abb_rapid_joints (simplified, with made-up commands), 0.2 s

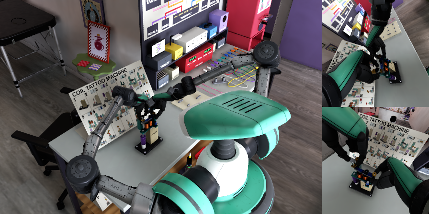R joints -14 132 15 128 87 -17 76, 466 -148 1062, 2 44 -90, 100 4 4, 3, tips 15 34 125, 16 59 126, 7 45 62, -10 43 56, -22 42 51. L joints 101 27 -80 96 98 -63 -1, 465 -73 1111, 0 -3 -100, -33 94 -3, 9, tips 10 -30 125, 21 -63 126, 6 -45 70, -10 -42 62, -21 -41 56. Torso joints 277. Base. Camera -223 566 1950, 51 -56 -65, -74 -67 0
T_ROB_R: MoveAbsJ [-14.2,132.3,15.2,128.2,87.4,-17.1,75.9], v10, fine, tool0;
T_ROB_R: g_MoveTo 3.2;
T_ROB_R: Set_thumb [15.3,33.6,125.0];
T_ROB_R: Set_index [15.6,58.5,125.9];
T_ROB_R: Set_middle [6.9,45.1,62.5];
T_ROB_R: Set_ring [-10.1,42.9,56.1];
T_ROB_R: Set_little [-21.7,41.6,51.2];
T_ROB_L: MoveAbsJ [101.4,27.0,-80.4,95.9,98.0,-63.2,-0.6], v10, fine, tool0;
T_ROB_L: g_MoveTo 8.8;
T_ROB_L: Set_thumb [9.5,-30.2,124.5];
T_ROB_L: Set_index [20.9,-62.5,126.1];
T_ROB_L: Set_middle [6.3,-45.5,69.7];
T_ROB_L: Set_ring [-10.3,-41.9,61.8];
T_ROB_L: Set_little [-21.5,-41.0,55.6];
Set_torso [277.2];
Set_base [0.0,0.0,0.0];

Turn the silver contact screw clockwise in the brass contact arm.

T_ROB_R: MoveAbsJ [-14.2,132.3,15.2,128.2,87.3,-17.1,76.0], v10, fine, tool0;
T_ROB_R: g_MoveTo 0.0;
T_ROB_R: Set_thumb [17.6,55.6,117.0];
T_ROB_R: Set_index [20.5,34.5,115.7];
T_ROB_R: Set_middle [6.8,45.2,62.5];
T_ROB_R: Set_ring [-10.2,43.0,55.6];
T_ROB_R: Set_little [-21.1,40.8,51.2];
T_ROB_L: g_MoveTo 10.2;
T_ROB_L: Set_thumb [16.7,-29.8,124.0];
T_ROB_L: Set_index [15.4,-62.4,125.6];
T_ROB_L: Set_middle [6.2,-45.4,68.8];
T_ROB_L: Set_ring [-10.3,-41.8,61.6];
T_ROB_L: Set_little [-21.4,-41.0,55.3];
Set_base [0.1,0.0,0.0];
